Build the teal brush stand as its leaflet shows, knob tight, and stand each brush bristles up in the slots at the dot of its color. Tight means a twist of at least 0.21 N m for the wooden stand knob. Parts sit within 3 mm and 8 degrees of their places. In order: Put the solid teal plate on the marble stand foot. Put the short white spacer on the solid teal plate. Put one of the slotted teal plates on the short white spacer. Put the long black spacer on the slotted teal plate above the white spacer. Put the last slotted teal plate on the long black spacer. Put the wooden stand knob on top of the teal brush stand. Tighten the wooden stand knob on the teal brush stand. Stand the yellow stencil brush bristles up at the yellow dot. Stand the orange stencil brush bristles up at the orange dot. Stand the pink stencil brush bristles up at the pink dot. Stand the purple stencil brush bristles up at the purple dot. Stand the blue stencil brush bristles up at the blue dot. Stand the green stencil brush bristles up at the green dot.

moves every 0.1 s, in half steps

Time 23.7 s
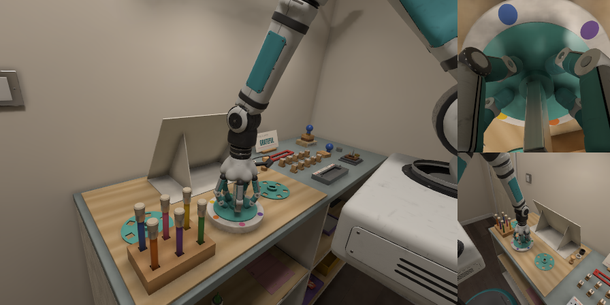C520 R509590395500600500447500415049t500468647i531490646m519527646r481526647l471491646e546437365

Rt500502499i497501499m498497499r502498499l504501499
R503492497t500507497i490503497m494491497r506491496l510503496
R502478493t500500501i500500501m500499500r501499500l499500500
R502454493t500498501m501501501
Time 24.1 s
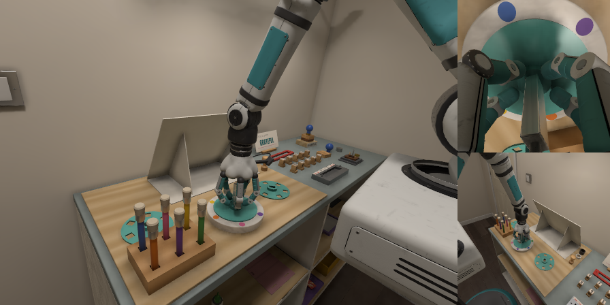C520 R509587394500600500447500415039t500472646i526491646m516522645r484522645l475492645e547436364

R503430497l494498502
R504414499m501502501
R504404501i501500500r499501500
R506414509498502500500
